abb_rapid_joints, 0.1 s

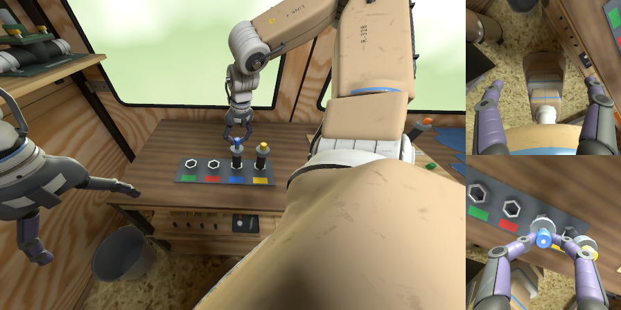R joints -21 133 17 125 -57 15 -90, 336 -426 169, 11 -9 -99, -54 -84 2, 17, tips 0 -17 145, 0 16 146. L joints 135 -12 -107 81 -71 45 -86, 347 -2 253, 0 0 -100, 0 -100 0, 126, tips 0 75 146, 0 -74 147. Torso joints 429. Base. Head -52 45. Camera 77 -67 540, 43 -56 -71, -79 -62 0
T_ROB_R: MoveAbsJ [-21.5,133.0,17.2,124.9,-57.2,15.5,-89.9], vmax, fine, tool0;
T_ROB_R: g_MoveTo 16.9;
T_ROB_R: Set_thumb [0.0,-17.1,145.2];
T_ROB_R: Set_index [0.0,16.3,145.8];
T_ROB_L: MoveAbsJ [134.9,-11.6,-106.6,80.8,-70.9,44.9,-86.1], vmax, fine, tool0;
T_ROB_L: g_MoveTo 126.1;
T_ROB_L: Set_thumb [0.0,74.6,146.0];
T_ROB_L: Set_index [0.0,-74.0,146.6];
Set_torso [429.2];
Set_base [0.0,0.0,0.0];
Set_head [-52.0,45.0];

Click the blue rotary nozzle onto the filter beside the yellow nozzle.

T_ROB_R: MoveAbsJ [-23.1,131.9,16.7,125.3,-56.0,13.0,-90.0], vmax, fine, tool0;
T_ROB_R: g_MoveTo 1.6;
T_ROB_R: Set_thumb [0.0,7.1,133.6];
T_ROB_R: Set_index [0.0,-19.7,125.4];
